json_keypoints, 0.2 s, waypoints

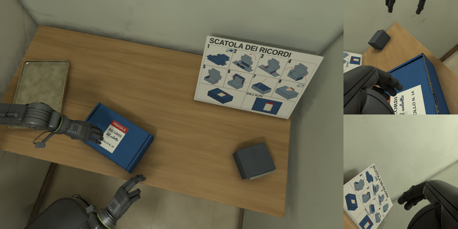R 600 -173 961, 79 -19 -59, 62 28 74, 70, tips 12 -2 104, 20 81 105, 5 81 105, -9 34 56, -18 32 50. L 576 84 931, 1 -1 -100, -59 81 -2, 70, tips 13 2 105, 18 -81 105, 4 -80 105, -11 -81 103, -23 -80 90. Base. Camera 658 -278 1769, 23 25 -94, 71 -70 -1
{"right": {"points": [505.8, -150.0, 1031.8, 572.2, -185.5, 928.2, 627.8, -160.6, 994.2], "thumb": [12.4, -1.8, 104.3], "index": [20.1, 80.6, 105.2], "middle": [5.0, 80.7, 105.3], "ring": [-8.5, 34.1, 55.6], "little": [-17.7, 32.3, 50.1]}, "left": {"points": [574.7, 85.7, 1050.9, 550.1, 120.3, 930.0, 602.8, 47.5, 931.9], "thumb": [12.9, 2.1, 104.6], "index": [18.0, -80.6, 105.4], "middle": [3.7, -80.3, 105.2], "ring": [-10.6, -80.9, 102.6], "little": [-23.1, -80.3, 89.7]}, "base": [0.0, 0.0, 0.000]}

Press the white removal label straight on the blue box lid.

{"right": {"points": [506.2, -151.1, 1033.2, 572.3, -187.2, 929.3, 628.4, -162.3, 995.8], "thumb": [12.5, -1.7, 104.3], "index": [20.1, 81.0, 105.1], "middle": [4.9, 81.2, 105.3], "ring": [-8.6, 34.3, 54.9], "little": [-18.2, 32.3, 49.4]}, "left": {"points": [552.2, 117.4, 1076.3, 527.1, 152.4, 955.4, 580.5, 78.8, 957.2], "thumb": [12.9, 1.7, 104.6], "index": [18.0, -80.9, 105.4], "middle": [3.7, -80.5, 105.2], "ring": [-10.5, -81.2, 102.5], "little": [-23.0, -81.1, 89.6]}, "base": [-0.2, 0.7, 0.000]}
